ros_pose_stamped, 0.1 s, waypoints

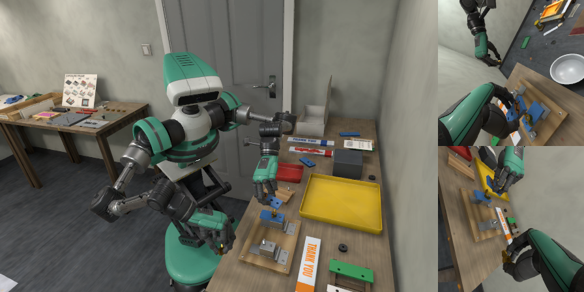R 624 -298 134, 33 -5 -94, 51 85 13, 8, tips 14 31 125, 23 55 125, 6 52 125, -10 43 56, -22 42 51. L 583 -58 136, 31 7 -95, -20 98 0, 29, tips 14 -25 124, 24 -70 125, 6 -68 125, -10 -42 56, -22 -42 51. Base. Camera 1036 -587 711, -70 54 -47, 65 76 -10
right_pose: {position: {x: 0.6237, y: -0.2980, z: 0.1336}, orientation: {x: 0.274, y: 0.947, z: 0.022, w: 0.170}}
right_gripper: {position: 0.0078}
right_thumb: {thumb_x: 0.0144, thumb_y: 0.0306, thumb_z: 0.1246}
right_index: {index_x: 0.0234, index_y: 0.0546, index_z: 0.1252}
right_middle: {middle_x: 0.0062, middle_y: 0.0523, middle_z: 0.1252}
right_ring: {ring_x: -0.0100, ring_y: 0.0428, ring_z: 0.0560}
right_little: {little_x: -0.0219, little_y: 0.0421, little_z: 0.0507}
left_pose: {position: {x: 0.5833, y: -0.0580, z: 0.1363}, orientation: {x: -0.100, y: 0.982, z: 0.017, w: 0.161}}
left_gripper: {position: 0.0288}
left_thumb: {thumb_x: 0.0137, thumb_y: -0.0254, thumb_z: 0.1241}
left_index: {index_x: 0.0241, index_y: -0.0703, index_z: 0.1253}
left_middle: {middle_x: 0.0063, middle_y: -0.0680, middle_z: 0.1249}
left_ring: {ring_x: -0.0099, ring_y: -0.0420, ring_z: 0.0561}
left_little: {little_x: -0.0218, little_y: -0.0418, little_z: 0.0510}
base: {forward: 0.0000, left: 0.0000, turn_left: 0.000}

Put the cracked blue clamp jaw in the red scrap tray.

right_pose: {position: {x: 0.6238, y: -0.2978, z: 0.1344}, orientation: {x: 0.274, y: 0.948, z: 0.019, w: 0.164}}
right_gripper: {position: 0.0000}
right_thumb: {thumb_x: 0.0142, thumb_y: 0.0507, thumb_z: 0.1183}
right_index: {index_x: 0.0211, index_y: 0.0444, index_z: 0.1211}
right_middle: {middle_x: 0.0049, middle_y: 0.0422, middle_z: 0.1200}
right_ring: {ring_x: -0.0101, ring_y: 0.0430, ring_z: 0.0559}
right_little: {little_x: -0.0216, little_y: 0.0421, little_z: 0.0506}
left_pose: {position: {x: 0.5439, y: 0.0137, z: 0.1320}, orientation: {x: -0.004, y: 0.988, z: 0.003, w: 0.157}}
left_gripper: {position: 0.0139}
left_thumb: {thumb_x: 0.0179, thumb_y: -0.0520, thumb_z: 0.1154}
left_index: {index_x: 0.0223, index_y: -0.0557, index_z: 0.1213}
left_middle: {middle_x: 0.0058, middle_y: -0.0557, middle_z: 0.1202}
left_ring: {ring_x: -0.0100, ring_y: -0.0426, ring_z: 0.0556}
left_little: {little_x: -0.0214, little_y: -0.0418, little_z: 0.0509}
base: {forward: -0.0003, left: 0.0002, turn_left: 0.000}
